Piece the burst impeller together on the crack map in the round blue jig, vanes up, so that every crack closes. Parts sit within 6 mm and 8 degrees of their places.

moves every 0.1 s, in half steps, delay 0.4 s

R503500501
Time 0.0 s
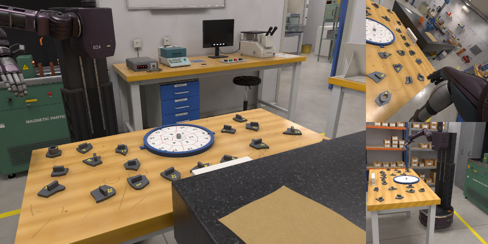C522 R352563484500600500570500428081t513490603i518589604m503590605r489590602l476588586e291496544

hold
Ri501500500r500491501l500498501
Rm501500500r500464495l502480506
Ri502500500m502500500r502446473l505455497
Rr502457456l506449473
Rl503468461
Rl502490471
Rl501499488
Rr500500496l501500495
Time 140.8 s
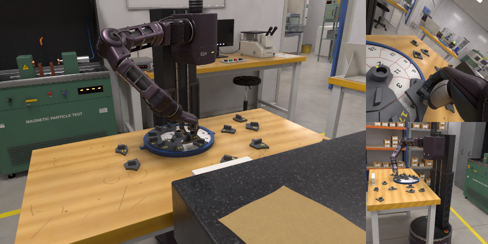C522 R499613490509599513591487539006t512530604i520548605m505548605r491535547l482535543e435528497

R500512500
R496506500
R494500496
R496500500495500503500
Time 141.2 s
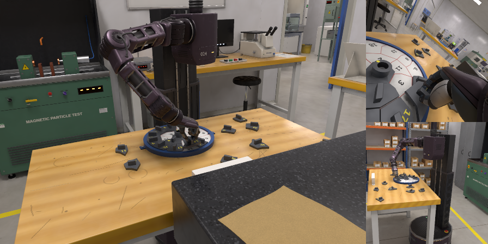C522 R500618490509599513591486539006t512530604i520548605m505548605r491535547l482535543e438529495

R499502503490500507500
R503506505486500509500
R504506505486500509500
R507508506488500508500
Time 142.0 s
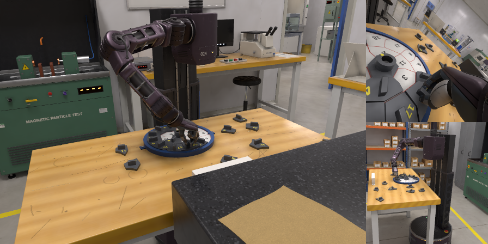C522 R499620489505600505591494540006t512530604i520548605m505548605r491535547l482535543e437529495

Rt500497500i500505500m500504500
hold
Rm500503500r500500502l500499502
Rr500499505l500498505
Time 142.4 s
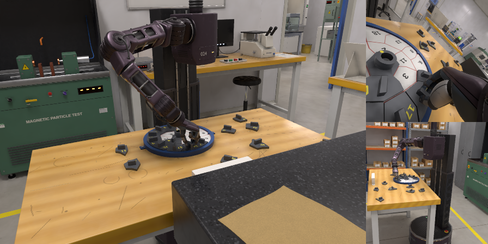C522 R499622490502600501592498540008t512528604i520549605m505549605r492535547l482535542e437530495

Rt501499500r500499504l500499503
Rl501498503
Rr500500502l501499502
Rl501499502
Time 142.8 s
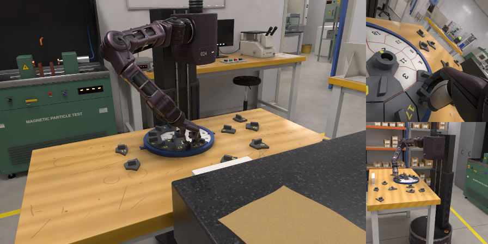C522 R499622490502600501592498540014t512526604i520553605m505553605r492535547l482535543e437530495

Rm501500500r500500502
Rr500500502l500500501
R501490502l500500501
R501474502r500500502
R509460496500496500500l500500501
R521454488500488500500
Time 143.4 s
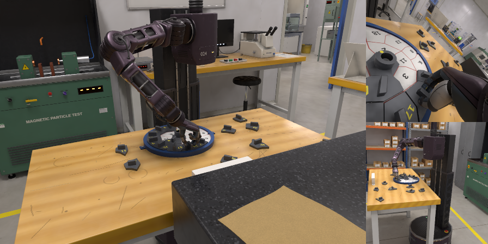C522 R499622490502600501592498540016t513525604i520553605m505554605r492534554l482532548e437530495

R541460474499478503500t500496500i500505500m500504500l500501501
R562474458499468503500
R586490443499456503500
R600498431499448503500
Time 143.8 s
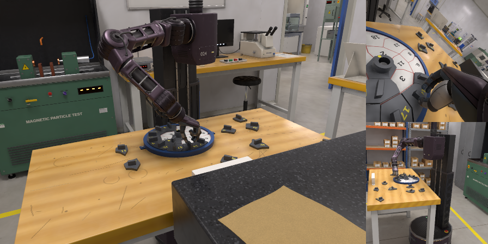C522 R500616489502600501591498542016t513525604i520553605m506554605r492533555l482532549e435528496

R604502430497446503500
R596504436496450502500
R575510452498458501500
R553512467498470501500
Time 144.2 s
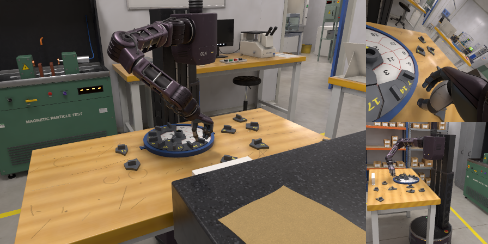C522 R515612478500600501575499566024t513521604i520558605m506558605r492534556l482533550e452531486

R530514479498482501500
R515516489498490501500
R505516497
R501512502
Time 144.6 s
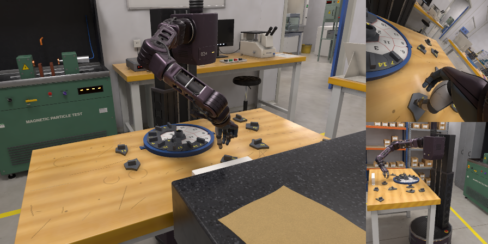C522 R531614468499600500553500585024t513521604i520558605m506558605r492534556l482533550e475537479

R499508503e503498501
hold
hold
hold
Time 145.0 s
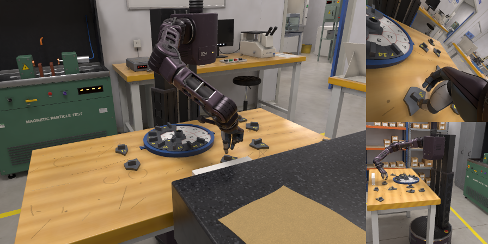C522 R533617466499600500549501587024t513521604i520558605m506558605r492534556l482533550e480539479

hold
hold
R498498501
hold
R499498503
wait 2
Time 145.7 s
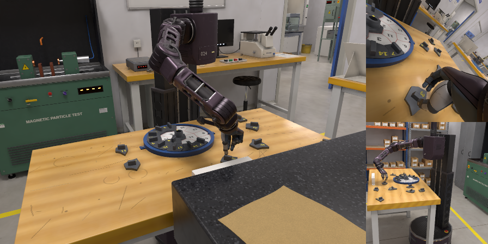C522 R532617466499600500549501587024t513521604i520558605m506558605r492534556l482533550e480539479

hold
R498512501499498498500t500501500m500499500
R496526502t500506499i499498500m499497499r500500499l500500499
R496534502501498497500t500504500i500496500m500495500r500501500l501500500
R501528502r500501500
R501520502t500502501i500496501m500496501r500500501
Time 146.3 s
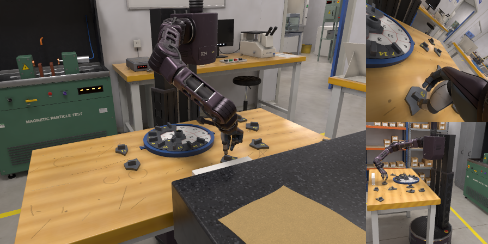C522 R532618466499600499549501587024t513521604i520558605m506558605r492534556l482533550e480539479

R502512504i500496500m500495500
R501504502t500503500i500495500m500495500
Rt500505500i500494500m500494500
Ri500495500m500495500
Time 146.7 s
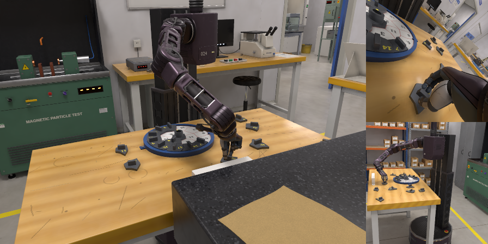C522 R532624466500600500548500588016t513525604i520554605m506553605r492534556l483533550e482543480

Rt500499500i500494500m500499500
Rt500503499i500498499m500498499r500500499
Rt500508498i499497499m499496498l500500499
Rt501514496i499497498m499494497r500500497l500500498
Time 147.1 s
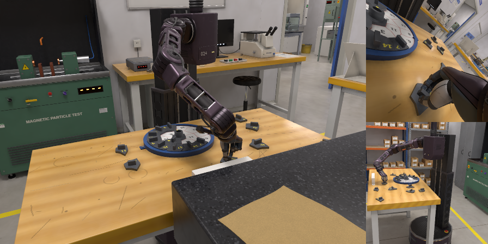C522 R532625466500600500548500588008t513528605i520549606m506548606r492534556l483533550e483544480

R499492503498502501500t501515495i499495498
R500482504498504501500i499494498m500493497l500500498
R495466509500506500500r500500498l500500498
R487452519501510502500r500500498
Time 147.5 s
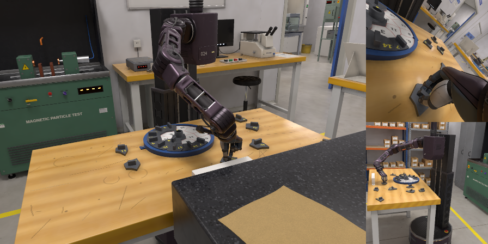C522 R532625466500600500548500587006t513529605i520547606m505547606r492534555l482533549e483544480

R470444536502514504500t501512496m499492496r500500498l501500498e431450499
R453444555501518506500e412446506
R435450574502522508500r500500498l500500498e396450518
R423460591502524508500
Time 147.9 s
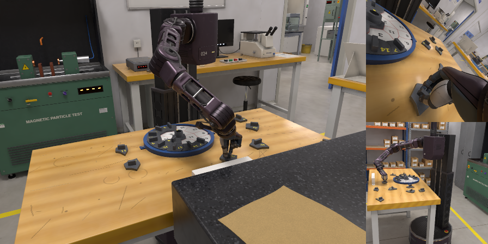C522 R531619467500600500552500585005t513530604i520548606m506547606r492534552l482533547e477540480

R416474599504524509500
R413488602505524511500r500501498l500501498
R418496595505524511500
R429498584506522508500
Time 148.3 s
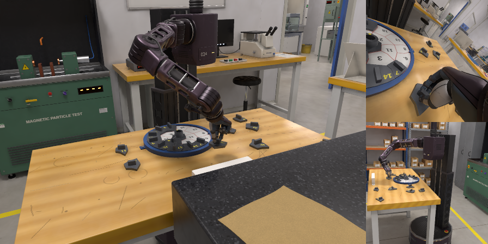C522 R519610480495600500563503577005t513529604i520548606m505547606r492533550l482533545e458530483

R445502567505518506500
R462506546504512505500r499501499l500501500
R478512528502508504500
R489516514
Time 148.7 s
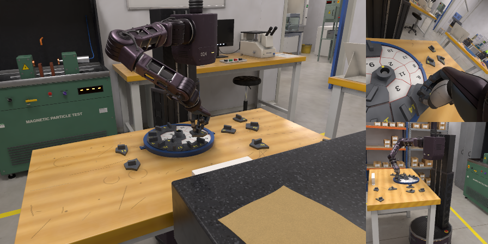C522 R503608498489599504575506566005t513529604i520548606m505547606r492534548l482534543e439528493

R496516506
R499512503
R501508502
hold
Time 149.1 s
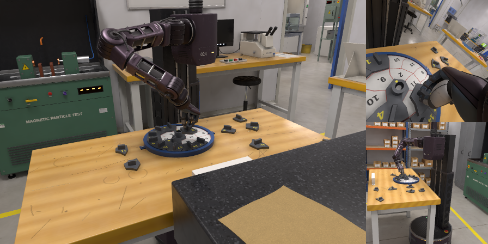C522 R497610505487599506579506561005t513529604i520548606m505547606r491535547l482535543e434528498

hold
hold
hold
hold
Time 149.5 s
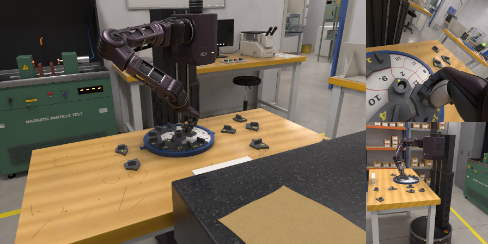C522 R497612505487599506579506561005t513529604i520548606m505547606r491535547l482535543e435528497

R503500501
R504500500i498493497r500501499
hold
R503498501
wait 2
R500512500505498496500
R499526498509496491500
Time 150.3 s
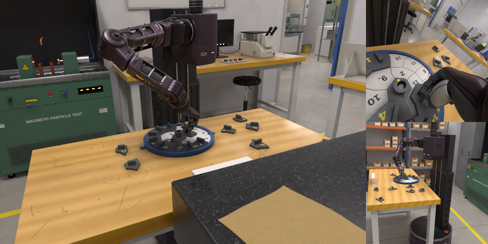C522 R497612505487599506579506561005t513529604i520547605m505547606r491536547l482535543e435528497

R499530498507496492500
R502524499
R501518502
R502512504
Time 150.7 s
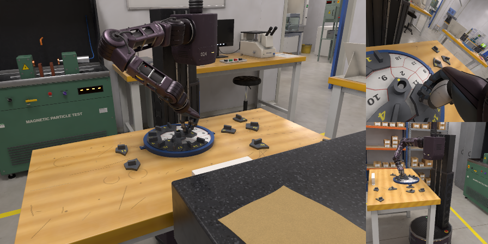C522 R497615505490599509578503563005t513529604i519547605m505547606r491536547l482535543e436529496

R503506503
R506502499
R504500500496500495500
R501502502493500490500
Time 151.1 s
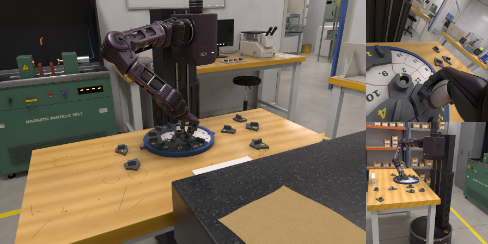C522 R497619505491599510577500563005t513529604i519547605m505547606r491536547l482535543e438530494

R497504503491500486500
R497506503491500486500
R495508504492500488500
R496508502496500491500t500510497i499495498m500495498
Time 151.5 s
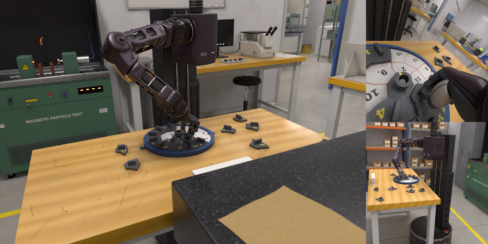C522 R498619504494600508577499563005t513529604i519547605m505547606r491536547l482535543e438530494

R496506502497500495500t500503499i500498499m500498499
Rt500499500i500501500m500501500
Rt500497500i500503500m500503500
Rt500495500i500505500m500505500
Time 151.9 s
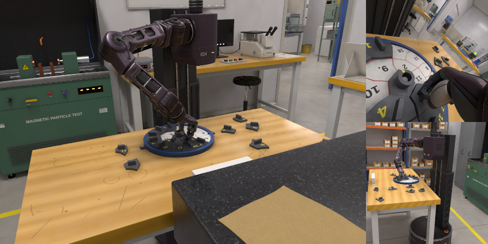C522 R497621505502600504577496563005t513529604i519547605m505547606r491536547l482535543e436530496

Rt500495500i500505500m500507500r500499503l501498502
R503500501t500498500m500505500l500499502
Rm500502500r500498506l500498505
Rt500501500r500499503l500499504
